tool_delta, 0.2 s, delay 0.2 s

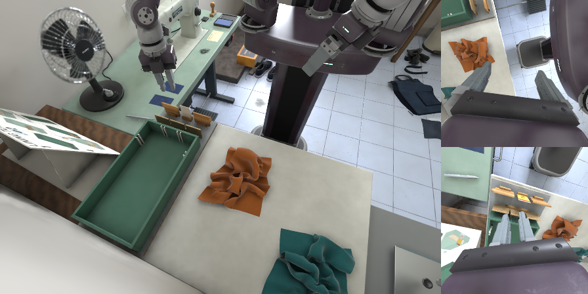R -190 476 549, 5 100 -5, 100 -4 5, 21. L 232 336 463, -28 94 20, 72 7 69, 94. Base. Camera 657, -3 84 54, 100 4 0

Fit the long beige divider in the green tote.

R454496553502506397500 L500500500 B500500500
